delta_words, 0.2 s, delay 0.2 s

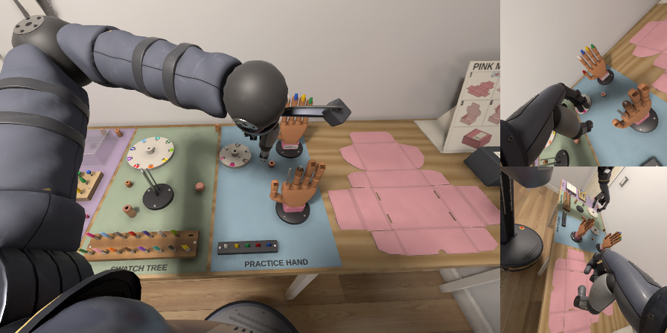R 514 274 159, 0 100 0, -92 0 40, 14, tips 17 26 106, 17 67 108, 6 43 74, -10 40 66, -21 39 60. L 33 323 319, -1 100 2, -13 2 -99, 24, tips 14 -28 124, 24 -66 126, 7 -66 125, -10 -40 66, -21 -39 60. Base. Head 19 50. Camera 551, 0 77 64, 100 0 0

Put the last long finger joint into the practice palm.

R right 0 open 1t499500500i500499500m500501499r500500500l500500500 L left 102 down 22 away 56 ccw 10 tipleft 2 open 1t500500500i500500500m500500500r500500500l499500499 B500500500 E500500
